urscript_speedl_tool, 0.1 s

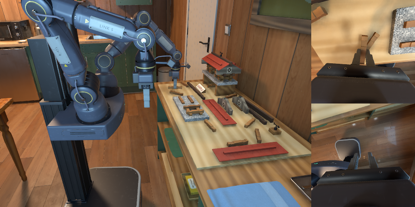R -36 327 678, 0 100 0, 2 0 -100, 29. L 130 544 1373, 0 100 0, -6 0 -100, 15. Base. Camera 610, -1 44 90, 100 1 0

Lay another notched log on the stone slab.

speedl(in_tool([0.000, 0.000, 0.000, 0.00, 0.00, 0.00]), a=5) # right
rq_move(188) # right
speedl(in_tool([0.078, 0.220, -0.041, 0.02, -0.01, -0.28]), a=5) # left
rq_move(255) # left
set_base([0.000, 0.000, 0.00])
